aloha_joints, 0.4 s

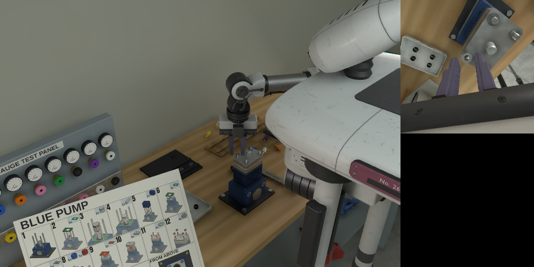R joints 83 105 -69 138 -65 91 -77, 533 -45 1015, 1 1 -100, -70 -72 -1, 23. Torso joints 625. Base. Camera -176 713 1751, 64 -55 -54, -67 -74 -3
[1.442, 1.838, -1.211, 2.409, -1.129, 1.595, -1.349, 0.21, 0.625, 0.000, 0.000, 0.000]

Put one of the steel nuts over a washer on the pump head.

[1.289, 1.892, -1.163, 2.222, -1.063, 1.677, -1.479, 0.21, 0.625, 0.000, 0.000, 0.000]
